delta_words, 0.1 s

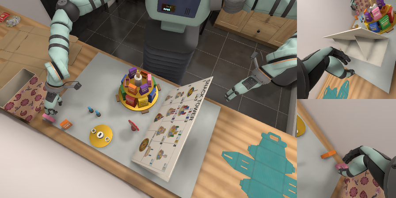R -377 694 281, -18 98 9, -43 1 -90, 25, tips 13 21 105, 20 58 105, 6 58 106. L 367 585 303, 0 100 0, 84 0 55, 25, tips 12 -21 104, 20 -58 105, 5 -58 105. Base. Camera 825, 4 90 43, 100 -4 0

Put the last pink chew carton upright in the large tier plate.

R left 48 down 12 near 15 tipaway 1 ccw 1 tipleft 2 open 1t500500500m500499500 L right 0t500500500i500500500m500500500 B500500500
